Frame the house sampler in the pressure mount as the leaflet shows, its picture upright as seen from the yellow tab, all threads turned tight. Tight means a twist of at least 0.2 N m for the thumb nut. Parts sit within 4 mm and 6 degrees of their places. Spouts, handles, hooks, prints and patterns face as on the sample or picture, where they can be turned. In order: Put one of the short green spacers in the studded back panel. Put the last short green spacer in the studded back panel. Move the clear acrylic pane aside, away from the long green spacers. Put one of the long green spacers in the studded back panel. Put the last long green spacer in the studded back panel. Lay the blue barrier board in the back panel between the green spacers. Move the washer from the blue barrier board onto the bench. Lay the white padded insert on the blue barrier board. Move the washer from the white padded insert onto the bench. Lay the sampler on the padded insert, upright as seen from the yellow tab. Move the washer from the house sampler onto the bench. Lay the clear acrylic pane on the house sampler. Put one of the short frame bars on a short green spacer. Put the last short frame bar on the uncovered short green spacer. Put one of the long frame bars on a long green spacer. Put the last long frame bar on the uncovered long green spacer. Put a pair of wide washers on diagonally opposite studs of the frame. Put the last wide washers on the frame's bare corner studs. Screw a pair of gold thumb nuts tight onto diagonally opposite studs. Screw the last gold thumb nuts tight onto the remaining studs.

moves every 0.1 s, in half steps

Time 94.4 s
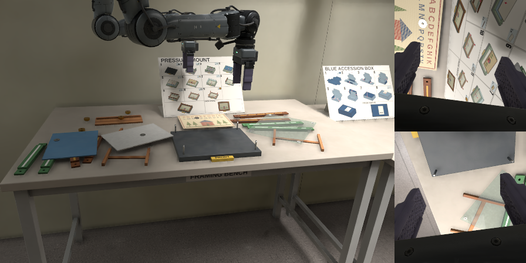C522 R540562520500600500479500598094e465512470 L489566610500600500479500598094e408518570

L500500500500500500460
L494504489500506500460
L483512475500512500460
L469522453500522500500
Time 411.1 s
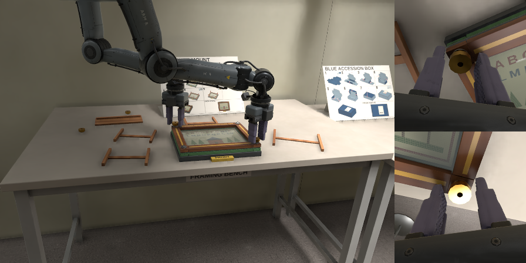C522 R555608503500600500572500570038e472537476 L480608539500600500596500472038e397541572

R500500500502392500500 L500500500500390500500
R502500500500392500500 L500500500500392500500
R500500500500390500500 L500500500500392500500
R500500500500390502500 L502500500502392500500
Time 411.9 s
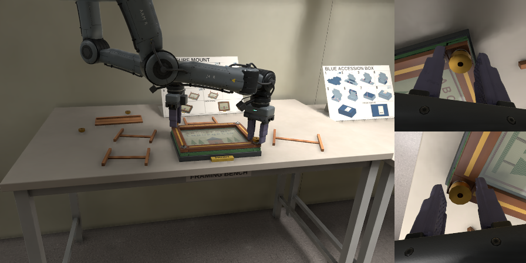C522 R555608503500600500422500562038e473538468 L480608539500600500515500599038e397541569

R502500500500390502500e528492485 L500500502500390500500
R500500500500390502500 L500500500500390500500
R500500500500392500500 L502500500502392500500
R498500500500392500500 L500500500500392500500
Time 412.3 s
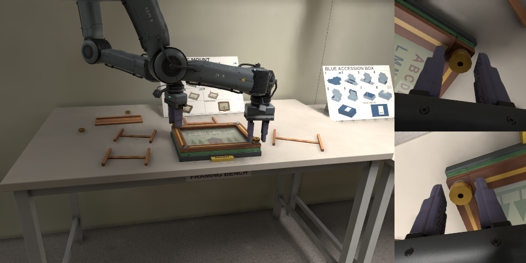C522 R555608503500600499402500482038e480536465 L480608539500600500436500577038e400541563

R500498500500390502500 L500500500500390500500
R502500500500390502500 L500500500500390502500e518494466
R502500500500392500500 L502500500500392502500e512498486
R500500500500392500500 L500500500502392500500e504500497
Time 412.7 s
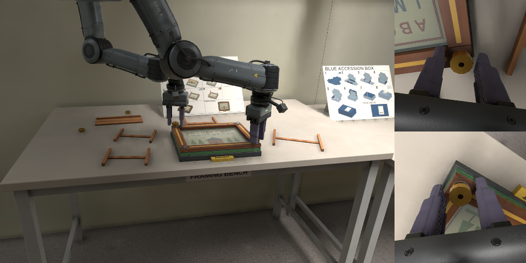C522 R555608503501600499449500414038e489532460 L480608539500600500400500502038e403540557

R498500502500392502500 L498500502502392500500e500500502
R500500500500392502500 L500500500500390500500e500500500
R502500500500392502500 L500500502500390500500e500500500
R500500500500398502462 L500500500500398500462e500500502
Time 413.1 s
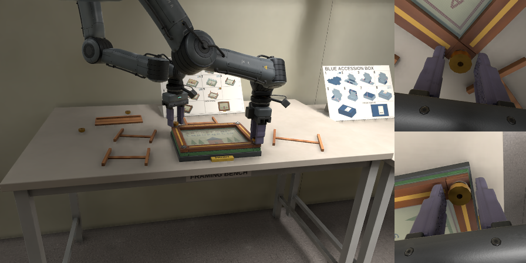C522 R555608503500600499529499404038e498526455 L480608539500600500431500427038e403539557

R498500500502438500500 L500500500500436500500
R500500500502480500500
Le497502505
hold
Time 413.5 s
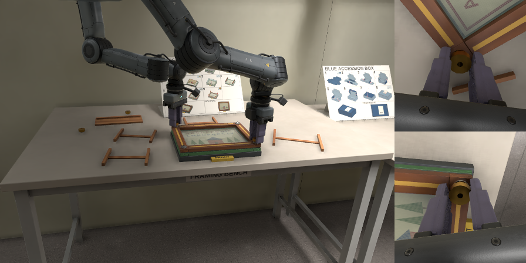C522 R555608503500600500547500412026e500524453 L480608539500600500446500416026e403539557

hold
R502498500498508500500 L500502502500508500500
R502498500498548500500 L500502502500548500500
R502498500500590498500 L500502502500590500500
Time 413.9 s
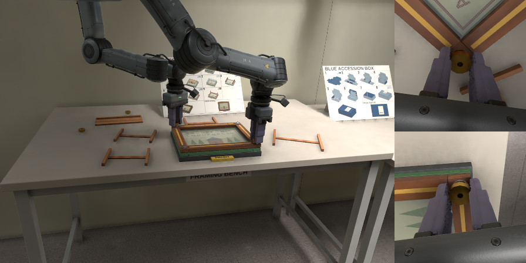C522 R555608503500600500523500403026e499525454 L480608539500600499427500432026e402540559

R502500500500606498500e463526519 L500502502500606500500
R502500500500610500500 L500502502502612500500
R502500500500610500500 L500502502502612500500
R502500500500610500500 L500502502502612500500
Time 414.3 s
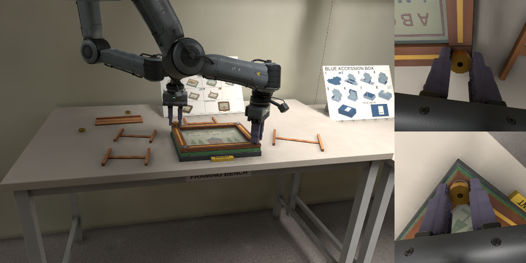C522 R555608503500600500442500419025e491530459 L480608539500600500400500509026e398541565

R502500500500610500500 L500502502500612500500
R502500500500610500500 L500502502500612500500
R502500500500610500500 L500502502500612500500
R502500500500608500500 L502502502500612500500
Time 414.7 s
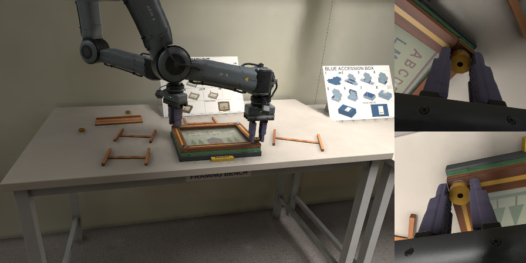C522 R555608503500600500400500491025e482535464 L480608539499600500441500581026e396541569

R502500500500608500500 L502502502500612498500
R502500500500608500500 L502502502500612498500
R502500500500610500500 L502502502500612500500
R502500500500610500500 L502502500500612500500
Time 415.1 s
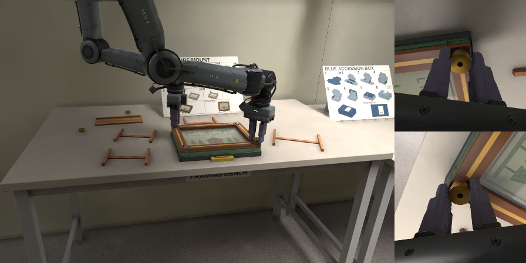C522 R555608503499600500427500569025e476537467 L480608539499600500522501598026e396541571

R502500500500610498500 L502502500500612498500
R502500500500608498500 L502502500500612498500
R502500500500608500500 L502502500500612500500
R502500500500608500500 L502502500502612500500
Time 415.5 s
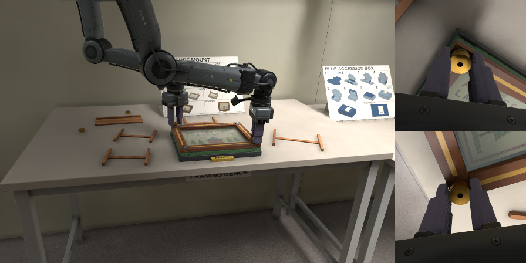C522 R555608503499600500503500600025e472538470 L480608539500600500588501548026e398541572

R502500500500610500500 L502502500502612500500
R502500500500610498500 L502502500500612500500
R502500500500610498500 L502502500500614500500
R502500500500608500500 L500502500500614500500
